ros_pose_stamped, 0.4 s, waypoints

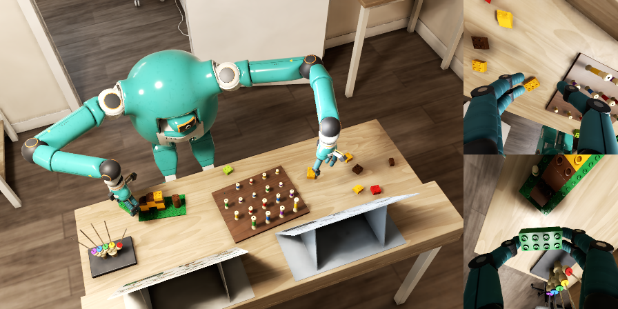R 409 -270 882, 1 0 -100, 79 61 0, 57, tips 0 -37 145, 12 37 146, -12 38 146. L 483 493 909, 0 0 -100, 48 -88 0, 52, tips 0 35 146, 12 -34 147, -12 -34 147. Base. Camera 1414 -35 2362, -60 11 -79, 26 96 -6
right_pose: {position: {x: 0.4095, y: -0.2696, z: 0.8817}, orientation: {x: 0.440, y: 0.898, z: 0.000, w: 0.003}}
right_gripper: {position: 0.0573}
right_thumb: {thumb_x: 0.0000, thumb_y: -0.0369, thumb_z: 0.1449}
right_index: {index_x: 0.0115, index_y: 0.0373, index_z: 0.1464}
right_middle: {middle_x: -0.0115, middle_y: 0.0376, middle_z: 0.1465}
left_pose: {position: {x: 0.4832, y: 0.4926, z: 0.9087}, orientation: {x: 0.969, y: 0.249, z: 0.002, w: 0.001}}
left_gripper: {position: 0.0517}
left_thumb: {thumb_x: 0.0000, thumb_y: 0.0348, thumb_z: 0.1455}
left_index: {index_x: 0.0115, index_y: -0.0339, index_z: 0.1468}
left_middle: {middle_x: -0.0115, middle_y: -0.0340, middle_z: 0.1468}
base: {forward: 0.0000, left: 0.0000, turn_left: 0.000}

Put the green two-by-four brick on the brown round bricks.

right_pose: {position: {x: 0.3956, y: -0.1603, z: 0.9083}, orientation: {x: 0.631, y: 0.776, z: 0.003, w: 0.005}}
right_gripper: {position: 0.0422}
right_thumb: {thumb_x: 0.0000, thumb_y: -0.0093, thumb_z: 0.1373}
right_index: {index_x: 0.0115, index_y: 0.0138, index_z: 0.1414}
right_middle: {middle_x: -0.0115, middle_y: 0.0141, middle_z: 0.1415}
left_pose: {position: {x: 0.4830, y: 0.4925, z: 0.9085}, orientation: {x: 0.969, y: 0.249, z: 0.002, w: 0.001}}
left_gripper: {position: 0.0518}
left_thumb: {thumb_x: 0.0000, thumb_y: 0.0351, thumb_z: 0.1456}
left_index: {index_x: 0.0115, index_y: -0.0342, index_z: 0.1469}
left_middle: {middle_x: -0.0115, middle_y: -0.0336, middle_z: 0.1470}
base: {forward: -0.0001, left: -0.0002, turn_left: 0.000}
